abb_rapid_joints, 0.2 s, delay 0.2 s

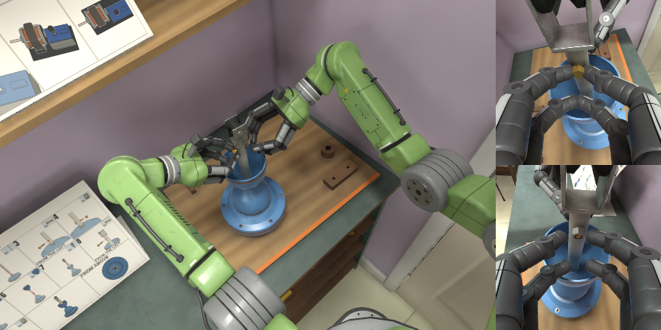R joints 7 -10 73 53 102 -122 59, 552 -34 1160, 18 85 -50, 98 -14 12, 19, tips 18 -19 146, 18 16 146, -18 16 146, -18 -16 145. L joints 5 4 77 26 107 -132 46, 564 34 1156, -1 -84 -55, -97 14 -19, 6, tips 19 11 146, 18 -11 146, -18 -6 144, -18 3 145. Torso joints 812. Base. Camera 130 231 1786, 50 -28 -82, -63 -77 -12
T_ROB_R: MoveAbsJ [6.6,-10.1,72.6,53.4,102.4,-121.8,59.1], vmax, fine, tool0;
T_ROB_R: g_MoveTo 18.7;
T_ROB_R: Set_thumb [18.2,-19.0,145.8];
T_ROB_R: Set_index [18.4,15.7,145.6];
T_ROB_R: Set_middle [-18.4,15.6,145.5];
T_ROB_R: Set_ring [-18.4,-15.8,145.4];
T_ROB_L: MoveAbsJ [5.5,3.9,77.3,26.0,107.1,-131.6,46.3], vmax, fine, tool0;
T_ROB_L: g_MoveTo 6.0;
T_ROB_L: Set_thumb [18.7,10.6,145.6];
T_ROB_L: Set_index [18.4,-11.5,145.9];
T_ROB_L: Set_middle [-18.4,-5.9,144.5];
T_ROB_L: Set_ring [-18.4,3.2,144.9];
Set_torso [811.5];
Set_base [0.0,0.0,0.0];

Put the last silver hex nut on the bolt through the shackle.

T_ROB_R: MoveAbsJ [6.3,-10.1,72.4,53.5,102.0,-121.3,58.8], vmax, fine, tool0;
T_ROB_R: g_MoveTo 23.4;
T_ROB_R: Set_thumb [18.2,-20.3,146.5];
T_ROB_R: Set_index [18.4,19.7,146.4];
T_ROB_R: Set_middle [-18.4,19.0,146.4];
T_ROB_R: Set_ring [-18.4,-19.9,146.2];
T_ROB_L: g_MoveTo 0.0;
T_ROB_L: Set_thumb [18.7,-16.5,129.5];
T_ROB_L: Set_index [17.4,29.5,116.9];
T_ROB_L: Set_middle [-18.4,30.2,117.7];
T_ROB_L: Set_ring [-18.4,-33.8,115.9];
Set_base [0.1,0.0,0.0];
